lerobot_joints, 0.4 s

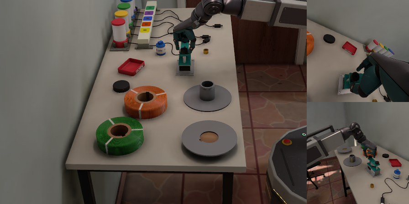R joints -10 104 94 -25 -77 45, 698 51 111, 1 2 -100, 82 -58 -1, 19, tips 15 20 122, 15 74 123, 6 34 82, -8 30 75, -18 32 67. Torso joints 489. Base. Camera 755 1607 954, 4 -82 -57, -100 0 -6
{"j1.pos": -10.1, "j2.pos": 104.3, "j3.pos": 94.3, "j4.pos": -25.0, "j5.pos": -77.4, "j6.pos": 45.2, "grip.pos": 20, "thumb_x.pos": 15.2, "thumb_y.pos": 20.3, "thumb_z.pos": 122.0, "index_x.pos": 15.2, "index_y.pos": 74.1, "index_z.pos": 123.1, "middle_x.pos": 6.5, "middle_y.pos": 34.0, "middle_z.pos": 82.4, "ring_x.pos": -8.5, "ring_y.pos": 29.9, "ring_z.pos": 74.8, "little_x.pos": -17.8, "little_y.pos": 31.8, "little_z.pos": 67.0, "t1.pos": 489.3, "forward.pos": 0.0, "left.pos": 0.0, "turn_left.pos": 0.0}

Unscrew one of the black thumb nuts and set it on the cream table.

{"j1.pos": -14.3, "j2.pos": 102.4, "j3.pos": 179.2, "j4.pos": -37.7, "j5.pos": -105.9, "j6.pos": 91.0, "grip.pos": 10, "thumb_x.pos": 15.3, "thumb_y.pos": 26.1, "thumb_z.pos": 121.7, "index_x.pos": 15.2, "index_y.pos": 63.7, "index_z.pos": 122.5, "middle_x.pos": 6.3, "middle_y.pos": 36.6, "middle_z.pos": 86.4, "ring_x.pos": -8.6, "ring_y.pos": 31.2, "ring_z.pos": 78.2, "little_x.pos": -17.4, "little_y.pos": 32.2, "little_z.pos": 71.0, "t1.pos": 489.3, "forward.pos": 0.1, "left.pos": 0.0, "turn_left.pos": 0.0}
